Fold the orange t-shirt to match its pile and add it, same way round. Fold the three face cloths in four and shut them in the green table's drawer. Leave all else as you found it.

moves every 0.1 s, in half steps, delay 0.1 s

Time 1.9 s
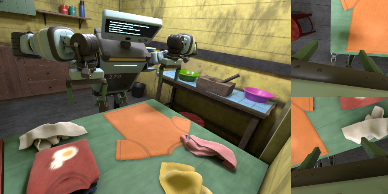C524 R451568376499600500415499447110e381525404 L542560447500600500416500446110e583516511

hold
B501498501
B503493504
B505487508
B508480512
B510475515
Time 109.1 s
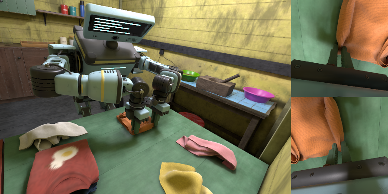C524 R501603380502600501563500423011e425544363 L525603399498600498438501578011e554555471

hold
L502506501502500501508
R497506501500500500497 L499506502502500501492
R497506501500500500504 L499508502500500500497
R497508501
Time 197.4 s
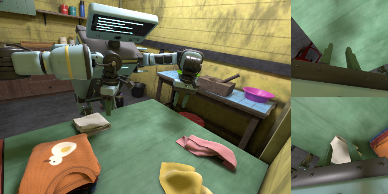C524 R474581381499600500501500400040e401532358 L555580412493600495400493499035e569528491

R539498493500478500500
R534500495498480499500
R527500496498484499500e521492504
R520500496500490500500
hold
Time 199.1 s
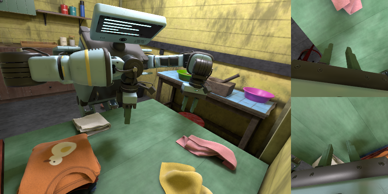C524 R491580371499600499518499402037e417531351 L562580403493600495400493499035e577528482

hold
hold
hold
L499500497500504500500
L503500490500508500500
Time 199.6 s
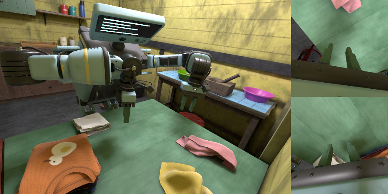C524 R490580371499600499518499402037e417531351 L562580403493600495400493500035e576529482

L504500484501514498500
L504500479501518498500
L503502477499522497500
L504502475499524497500
L505502473501524498500
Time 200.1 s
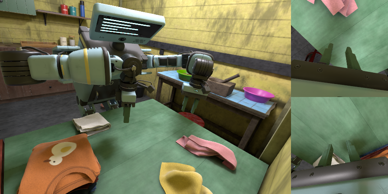C524 R491580371499600499518499402037e417531351 L563580399494600496401494514035e575529477

L505502471501524498500
L505502471499524497500
L505502473500524496500
L503502472500524496500
L501504471499526497500
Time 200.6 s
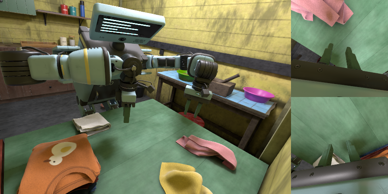C524 R491580371499600499518499402037e417531351 L564580391495600498407497536035e570531469

L503504472501526498500
L503506472501524498500e478500469
L503506472499524497500e478500469
L503506472499524497500e477502470
L503506472499524497500
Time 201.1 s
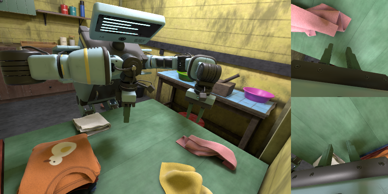C524 R491580371499600499518499402037e417532351 L565582383497600499419498559035e563532459

L501504471499524497500
L501508471499524497500
L503512472499522497500
L502522474501514498500
L500532478
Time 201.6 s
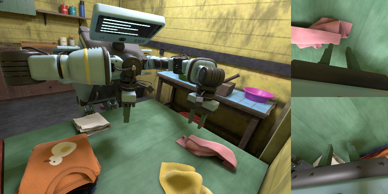C524 R491580371499600499518499402037e417532351 L566583376499600500433500574035e556534452

L500532482
L502526487
hold
L501504498
hold
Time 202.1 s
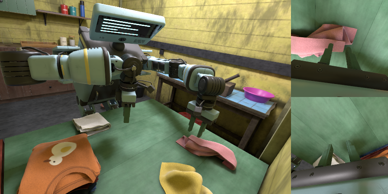C524 R491580371499600499518499402037e417532351 L566590372500600500435499576035e551538447

hold
L504510497
L507522495
L508526493
L508524493
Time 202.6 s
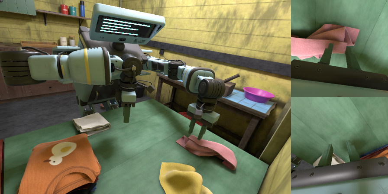C524 R491580371499600499518499402037e417532351 L567593371500600500435500576035e550540446

L506514496
hold
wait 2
L500504500
L500512500
L500516500
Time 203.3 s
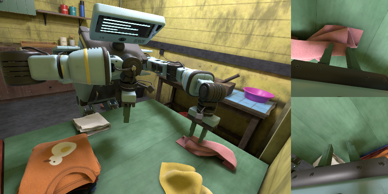C524 R491580371499600499518499402037e417532351 L568596370500600500435500576035e548542445

L500516500
L500516500498500499500
L500518500
L500516500
L500510500
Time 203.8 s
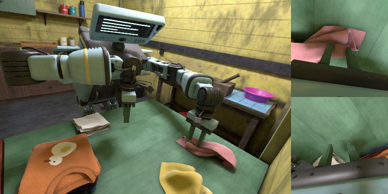C524 R491580371499600499518499402037e417532351 L568600370500600499435501576035e549544445

hold
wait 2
L500502500
L500502500502500501495
hold
L500504500
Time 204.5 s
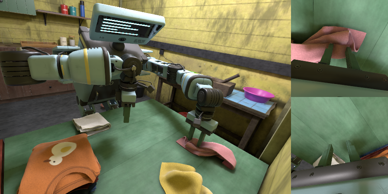C524 R491580371499600499518499402037e417532351 L568601370500600500435500576030e549545445

L500504500
L500504500500500500496
hold
hold
hold
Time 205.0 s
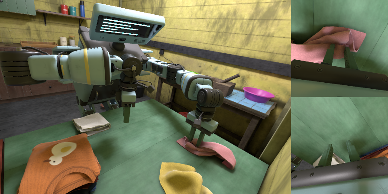C524 R491580371499600499518499402037e417532351 L568601370500600500435500576026e549545445

L500502500500500500496
hold
L500504500
hold
L500504500500500500495
hold
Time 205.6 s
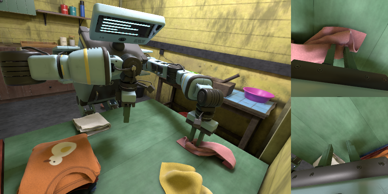C524 R491580371499600499518499402037e417532351 L568601370500600499435501576023e549545445

hold
hold
L501502498502500501496
hold
L500504500
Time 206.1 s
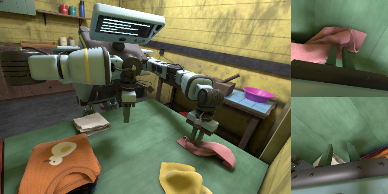C524 R491580371499600499518499402037e417532351 L568601370500600500435500576015e548545444

hold
L500504500500500500495
hold
L500504500500500500494
L500504500500502500494
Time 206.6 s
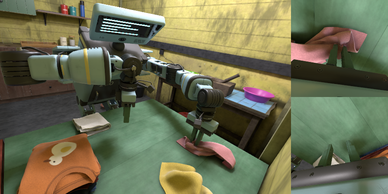C524 R491580371499600499518499402037e417532351 L568601370500600499435501576009e548545444

hold
hold
L500502500502500501497
L500504500
hold
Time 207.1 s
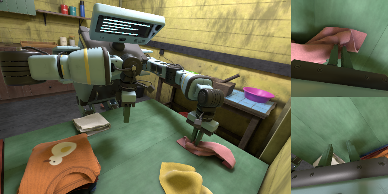C524 R491580371499600499518499402037e417532351 L568601370500600500435500576009e547545444

L501504498500500500500
hold
hold
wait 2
R507500499500498500500 L502498501
R515502496500494500500 L501492503
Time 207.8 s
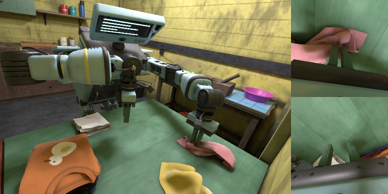C524 R491580371499600499518499402037e417532351 L569601370500600500435500576009e546546443

R525502495500492500500 L501486503
R534502495500490500500 L502478505
R540502496500486500500 L503472508
R543502495500484500500 L503472508
R543504495501486498500 L503472508
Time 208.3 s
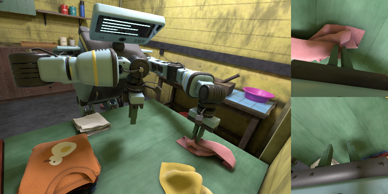C524 R499581370499600499528500404037e426532352 L569596371500600500435500576009e550542446

R545504496501486498500 L504470509
R544504497500484500500 L505472512
R544504497500484500500 L506474514
R544506497500484500500e539496515 L508472515
R544506497499486497500 L508472515
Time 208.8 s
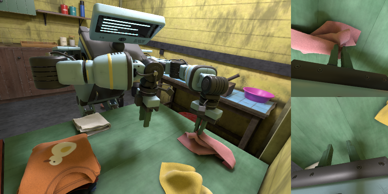C524 R510582369499600500541500409037e435534355 L570589374500600500435500576009e553539449

R544506497499486497500 L510476516
R544506497500486500500 L512480517
R543506499500486500500 L513482518
R545506500501488498500 L512484520
R545508500501490498500 L514486521
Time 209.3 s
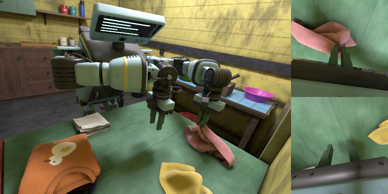C524 R522583368499600500553500415037e446534360 L573583378500600500435500576009e558535453

R544510502498490499500 L516488521
R544510502498490499500 L516490521e519488525
R544510502500490500500 L517492524
R539510502500490500500 L517492524500500500495
R534508504498492499500 L517494520
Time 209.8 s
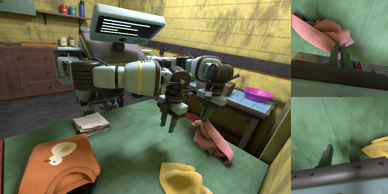C524 R534586368500600500561501421037e457537367 L577580384500600500435500576009e563533460

R526508502498494499500 L512498515
R518506500 L506500510
R509502500500498500500 L504500506
hold
hold
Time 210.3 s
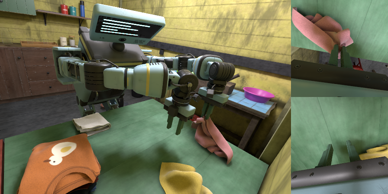C524 R541588369499600500565500424037e464538372 L580579388500600500435500576008e566533463

R500500500
hold
hold
hold
hold
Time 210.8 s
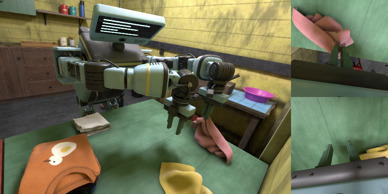C524 R541587369500600500565500424037e464538372 L580579388500600500435500576008e567533463

R492500498 L498490499
R484498496e480490486 L496480500
R474498494 L488468501
R466496492 L482460500
R457498492 L477458497
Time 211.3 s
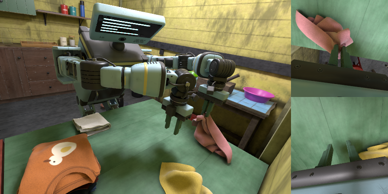C524 R537587368500600500565500424037e460536369 L579575388500600500435500576008e566530463

R453496492501500498500 L473456495
R453496492 L470460496
R453496492 L466468496
R452498494 L460472491
R452498494 L456476489
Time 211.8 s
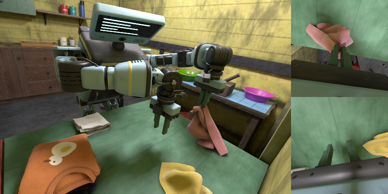C524 R524586366501600500565499424037e445537359 L570563387500600500435500576008e562524461

R452500494e454494479 L450478488e482482487
R453500496 L446482486e481482488
R452500498 L448488487
R452500498 L451496487
R452500498 L451500487
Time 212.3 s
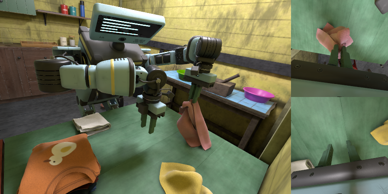C524 R510586365501600500565500424037e432536353 L556559383500600500435500576008e558521458

R452500498 L449502486501500498500
R455500500 L454504486
R462500501 L460506487
R471500499 L469508491
R480500499 L479506494
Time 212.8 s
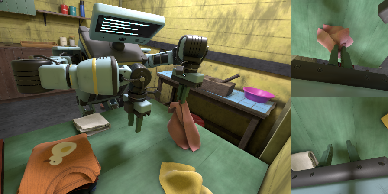C524 R498586365501600500565500424037e421537351 L544560379501600500435500576008e553522454

R490500502 L490504497
hold
hold
hold
hold
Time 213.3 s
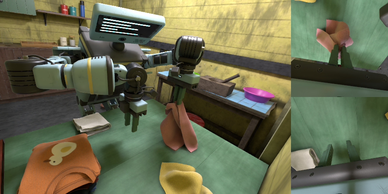C524 R496586365500600500565500424037e420537350 L542560379501600500435500576008e553522453

hold
hold
hold
hold
hold
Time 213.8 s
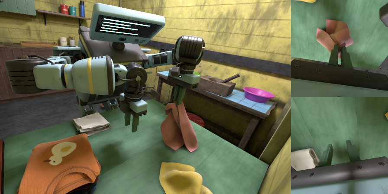C524 R496586365500600500565500424037e420537350 L542560379501600500435500576008e553522453

hold
hold
hold
hold
hold
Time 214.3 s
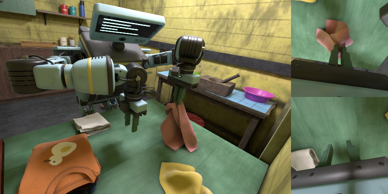C524 R497586365500600500565500424037e420537350 L542560379501600500435500576008e553522453

hold
R502498501501502498500 L500498500500498500500
R504494502504504496500 L500494500500496500500
R505492503511506492500 L500492500500494500500
R509488504514508489500 L502490501500492500500
R511486505515508488500 L502488501500492500500
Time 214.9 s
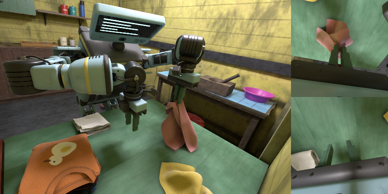C524 R497585365505600506563501422037e419537350 L542559379500600500432500573008e553521453

R513484506518510487500e481500497 L504486502500490500500
R513484506518510487500e481502497 L502486501500490500500e495486502
R513482506518510487500 L503486499500490500500
R510484507519510485500 L503486499500490500500
R513484506519510485500 L504488502500490500500
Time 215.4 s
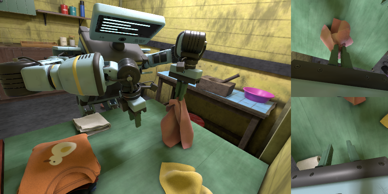C524 R501580367519596521556507417037e415539349 L543556379500600500426500567008e552519453

R513484506519510485500 L502486501500490500500
R512484508518510487500 L504486502500490500500
R512484508518510487500 L502486501500490500500
R513482506519510485500 L502488501500490500500
R511484505519510485500 L502488501500490500500
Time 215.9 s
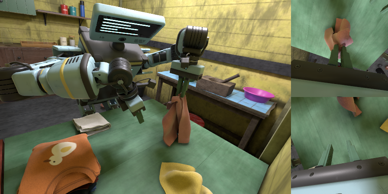C524 R504576369534588534549514414037e410543349 L544552379500600500420500560008e551517453

R513484506520510488500 L504486502500488500500
R513484506520510488500 L504486502500488500500
R513484506519510485500 L502486501500490500500
R512484508519510485500e482510500 L502486501500490500500
R510484507518510487500 L504486502500490500500
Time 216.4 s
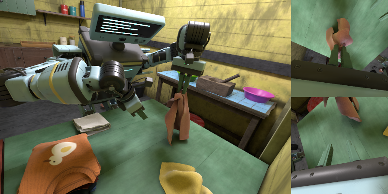C524 R508572371549575545543524413037e406547348 L544548380500600500414500552008e550516453

R513482506518510487500 L504488502500490500500
R513484506519510485500 L503488499500490500500
R511484505519510485500 L503486499502490501500
R510484507518512487500 L504486502500490500500
R512484508518510487500 L504486502500490500500
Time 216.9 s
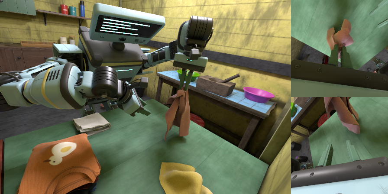C524 R511567372563559551538534414037e402551349 L545544380500600500410500543008e548514453

R513484506519510485500 L504486502500490500500
R513484504519510485500 L502488501500490500500
R513484506518510487500 L502488501500490500500
R512482508518510487500 L504486502500488500500
R512484508519510485503 L504486502500488500500
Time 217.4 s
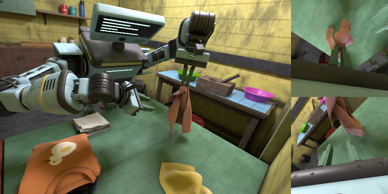C524 R514562374574541553535543417037e398556349 L546541380500600500406500535008e547512453

R513484506519510485500e489514504 L502486501500490500500
R513484506518510487500 L503486499500490500500
R513484506518510487500 L503486499500490500500
R511486505518510487500 L504488502500490500500
R511484505519512485500 L504488502500490500500
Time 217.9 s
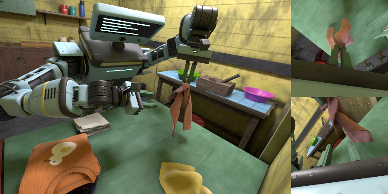C524 R518558376583522551534553422040e396561350 L547537380500600500403500525008e544511452

R512482508519510485500 L504488502500490500500
R510484507518510487500 L502488501500490500500
R509488504514508489500 L502488501500492500500
R507492504511506492500 L502492501500494500500
R507492504508504493500 L501494498
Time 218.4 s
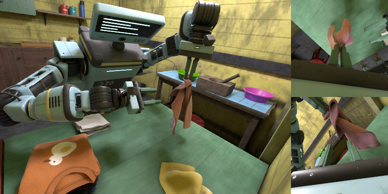C524 R521554378590503544534561428040e396568352 L547534381500600500401500517007e542509452

L501498498500498500500
L500500500
hold
hold
hold
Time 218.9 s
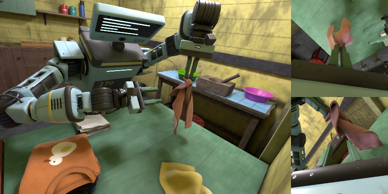C524 R521553378590501544534561429040e396569352 L548533381500600500401500516007e542509452

hold
hold
hold
hold
hold
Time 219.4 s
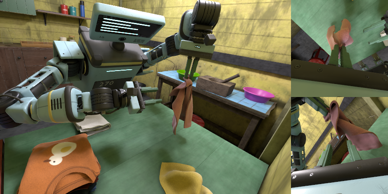C524 R521553378590501544534562429040e396569352 L548534381500600500401500516007e542509452

hold
hold
hold
hold
hold
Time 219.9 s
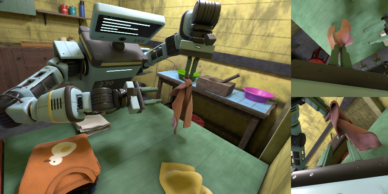C524 R521553378590501544534562429040e396569352 L548534381500600500401500516007e542509452

hold
hold
hold
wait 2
R505500503
R513500506500500500497
